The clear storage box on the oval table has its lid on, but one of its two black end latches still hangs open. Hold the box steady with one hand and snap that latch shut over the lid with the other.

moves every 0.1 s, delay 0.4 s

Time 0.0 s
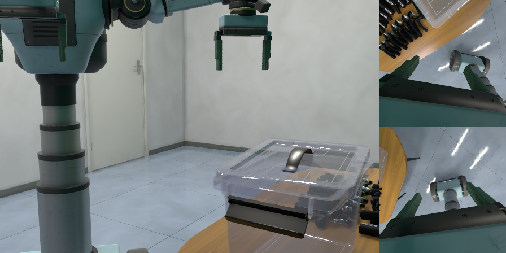C508 R418500451500600501402500482110e346461458 L532505498500600499402500481110e535441573

hold
R500502500 L500502500
R500507500e500507500 L500507500e500507500
R500515500e500515500 L500515500e500515500
R500522500e500521500 L500522500e500521500
R500526500e500524500 L500526500e500523500
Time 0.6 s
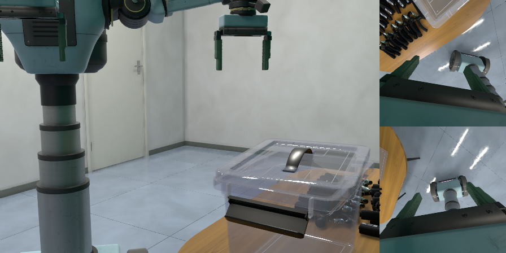C508 R418500451500600501402500482110e346462458 L532505498500600499402500481110e535441573

R500527500e500525500 L500527500e500524500
R500523500e500523500 L500523500e500523500
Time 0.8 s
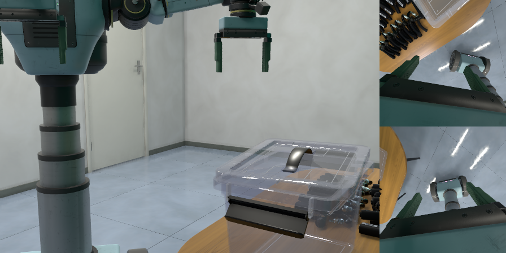C508 R418502451500600501402500482110e346462458 L532507498500600499402500481110e535442573

R500522500e500522500 L500522500e500523500
R500522500e500522500 L500522500e500522500
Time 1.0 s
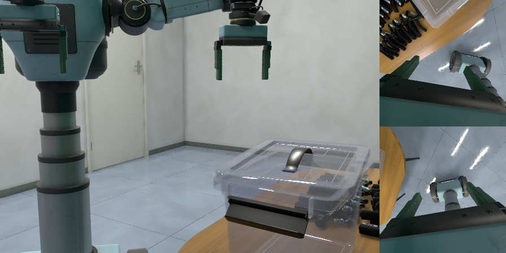C508 R418507451500600501402500482110e346467458 L532512498500600499402500481110e535447573

R500522500e500522500 L500521500e500522500
R500521500e500522500 L500521500e500522500
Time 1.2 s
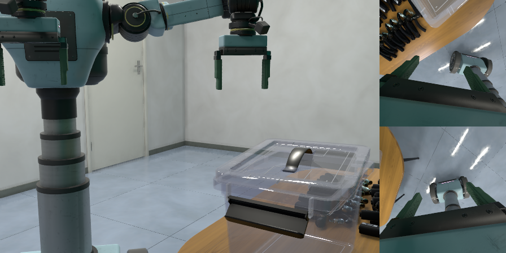C508 R418513451500600501402500482110e346472458 L532518498500600499402500481110e535452573

R500520500e500521500 L500521500e500521500
R500521500e500521500 L500522500e500521500
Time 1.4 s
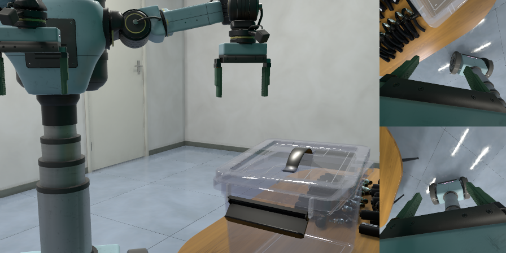C508 R418518451500600501402500482110e346477458 L532523498500600499402500481110e535457573

R500518500e500519500 L500518500e500520500
R500512500e501515500 L500511500e499516500
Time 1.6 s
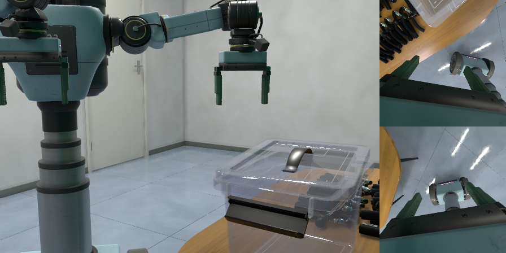C508 R418522451500600501402500482110e346482458 L532527498500600499402500481110e535462573

hold
hold
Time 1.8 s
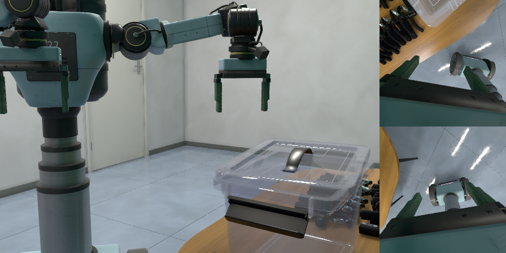C508 R418527451500600501402500482110e346487458 L532532498500600499402500481110e535466573

hold
hold
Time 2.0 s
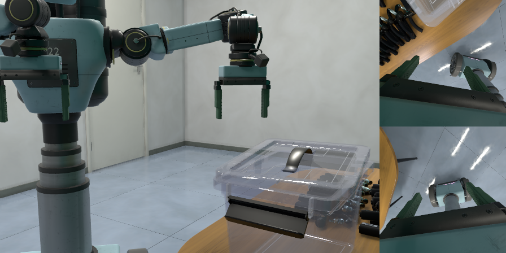C508 R418530451500600501402500482110e346491458 L532535498500600499402500481110e535471573

hold
L508493482490505501488
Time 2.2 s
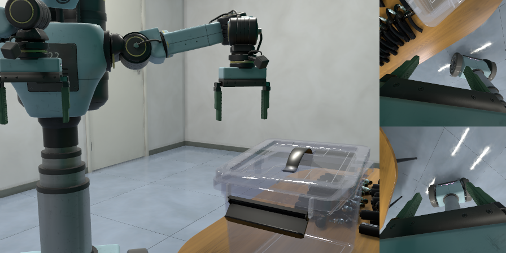C508 R418531451500600501402500482110e346493458 L532536498500600499402500481110e535473573

L517486463480509502478
L521485453477511503500
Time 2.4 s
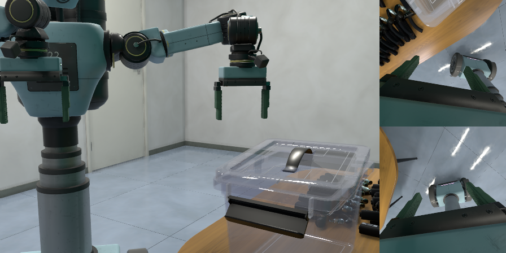C508 R418531451500600501402500482110e346493458 L532536498500600499402500481110e535472573

L520490450478512504486
L520495449480513503500
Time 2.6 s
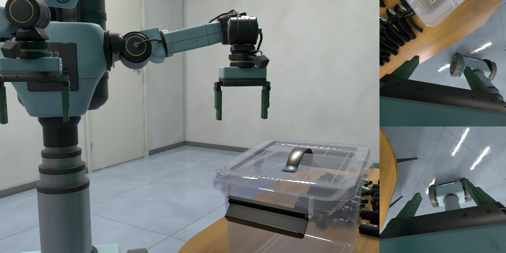C508 R418531451500600501402500482110e346493458 L533535498500600498402500482110e535472573

R500500500 L519500451483513502492e502571465
L517505451486513500500e495562456
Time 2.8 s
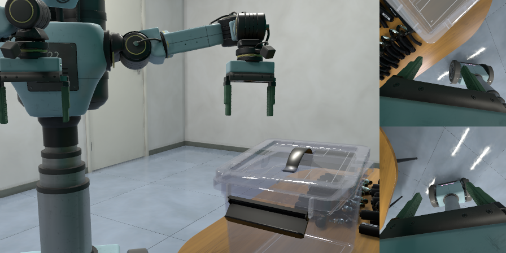C508 R418531451500600501402500482110e346493458 L537532489498598481401496490089e535474574

L514506448488514498491
L511508446490516495500
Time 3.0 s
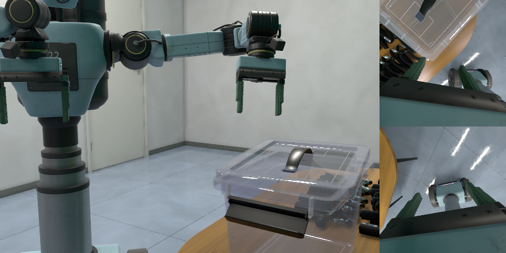C508 R418531451500600501402500482110e346493458 L542529475491593464400492503081e538490569

L510509446493517491491
L508511446495519487500
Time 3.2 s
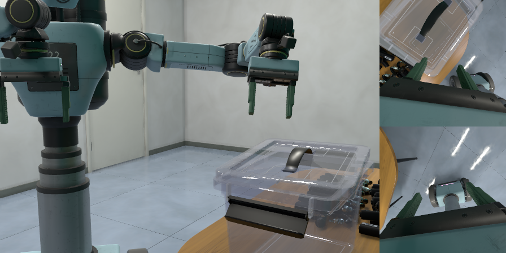C508 R418531451500600501402500482110e346493458 L546530468487589457401491511073e538498564

L505510450497518485500
L502506468498512489500
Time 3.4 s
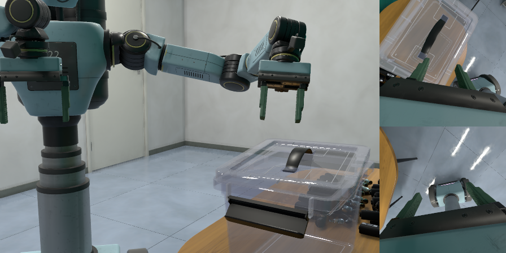C508 R418531451500600501402500482110e346492458 L548531457483586452403494522064e536508553

hold
hold
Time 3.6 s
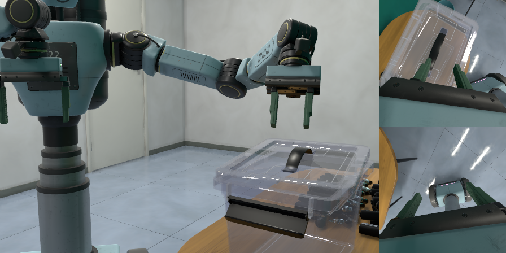C508 R418531451500600501402500482110e346492458 L551533446483585450406502535055e532511541

L501500500
hold
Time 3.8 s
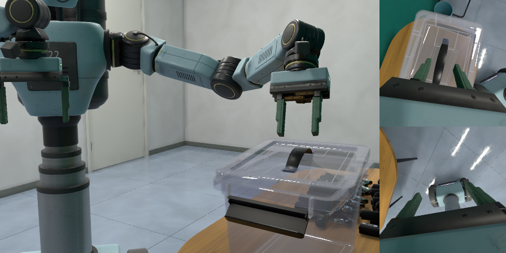C508 R418531451500600501402500482110e346492458 L551535436485586450412512547055e528511529

L501502500500500500495
L502512501
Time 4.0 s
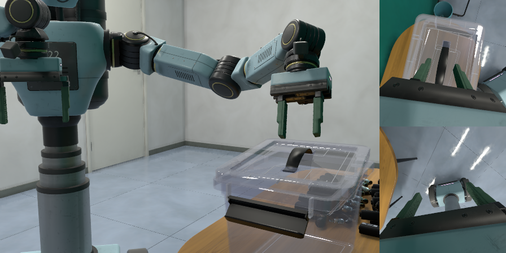C508 R418531451500600501402500482110e346492458 L551536435486586450414514548055e527510526

L502522501500500500486
L502522501
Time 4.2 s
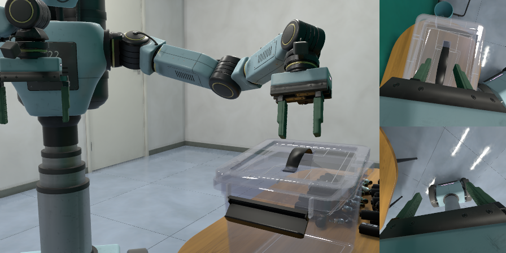C508 R418531451500600501402500482110e346492458 L551536435486586450413514548055e527510526

L501516500
L500508500
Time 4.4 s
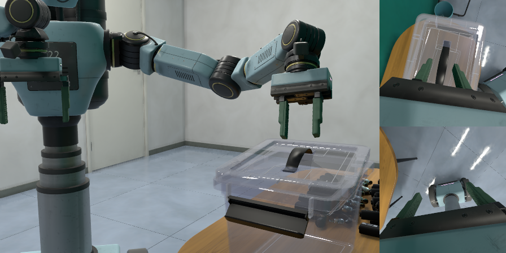C508 R418531451500600501402500482110e346492458 L552536435486586450413514548050e527510526

hold
hold
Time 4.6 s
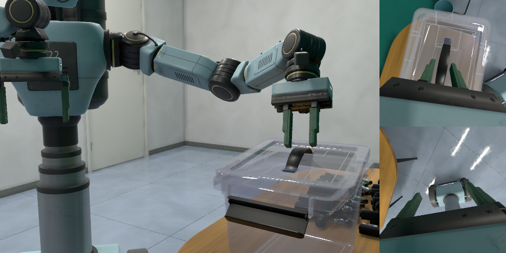C508 R418531451500600501402500482110e346492458 L552542435486586450413514548036e527512527

L500500500500500500464
hold
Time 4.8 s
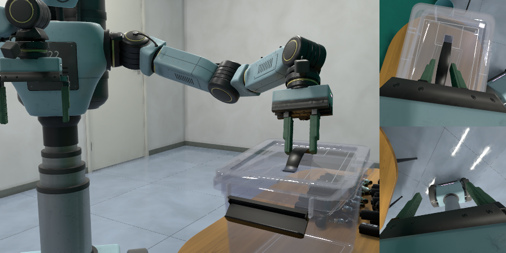C508 R418531451500600501402500482110e346492458 L552545435486586450413514548036e527514527

hold
hold
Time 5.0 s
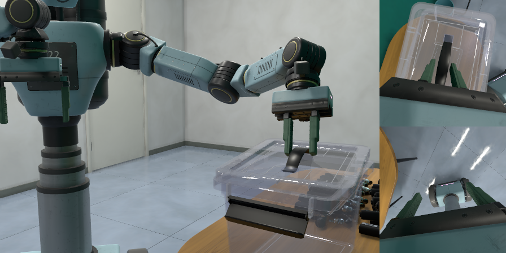C508 R418531451500600501402500482110e346492458 L552545435486586450413514548036e527514527

hold
hold
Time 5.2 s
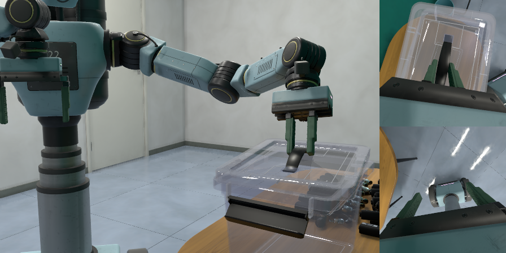C508 R418531451500600501402500482110e346492458 L552545435486586450413514548025e527514527

L500500500500501500500
L499499500500503500500
L499499500500506500500
L499499499500508500500
L499499499500506500500
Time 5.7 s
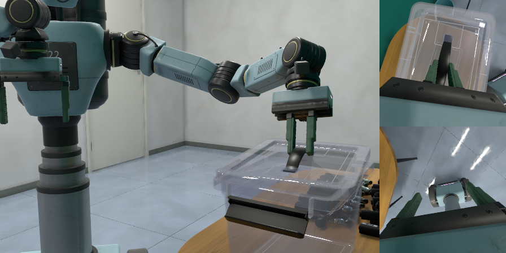C508 R418531451500600501402500482110e346492458 L552545435486586450413514548024e527514527

L500501500501503500500
L500503500502501499500
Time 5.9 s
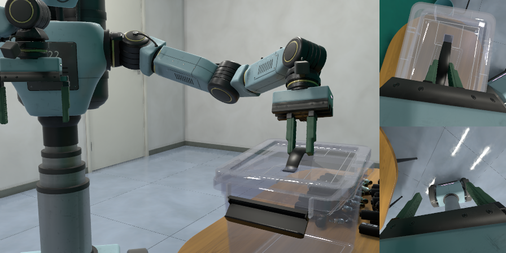C508 R418531451500600501402500482110e346492458 L552545435485586450414514550024e526514527

L500504500502501498500
L500505500502500498500
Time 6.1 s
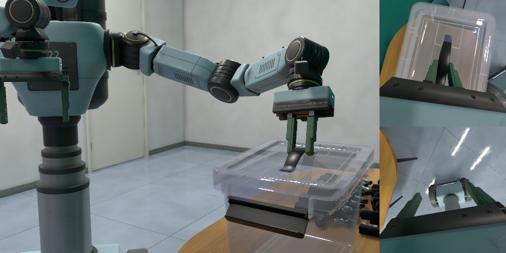C508 R418531451500600501402500482110e346492458 L552545435481586452418514556024e526513525

L500504501502500498500
L500503501
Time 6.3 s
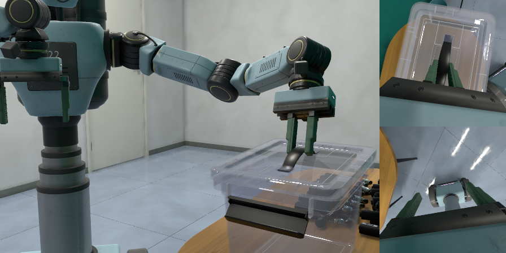C508 R418531451500600501402500482110e346492458 L552545435481586452419514557024e526512524

L501502501501500500500
hold
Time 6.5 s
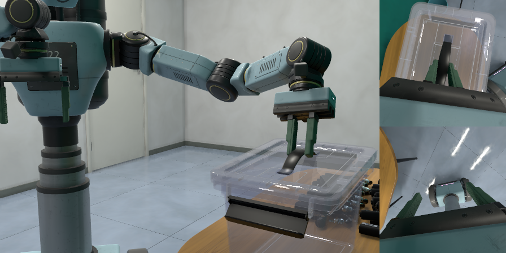C508 R418531451500600501402500482110e346492458 L552546435482587454419514558024e525512524

hold
L498501502500502500500
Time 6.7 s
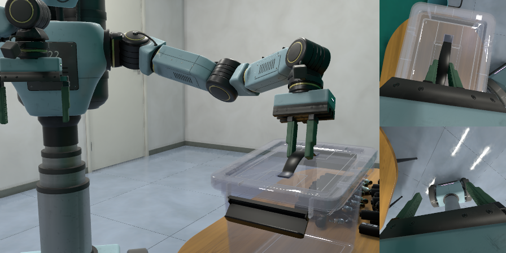C508 R418531451500600501402500482110e346492458 L552547435483588455420514558024e525512524

L496501504500505500500
L494501506500509500500
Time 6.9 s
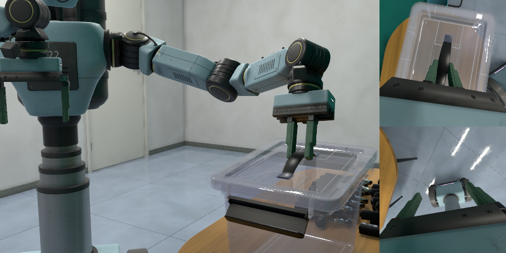C508 R418531451500600501402500482110e346492458 L552547435483588456420514558024e525512523

L493501507500511500500
L492501508500512500500
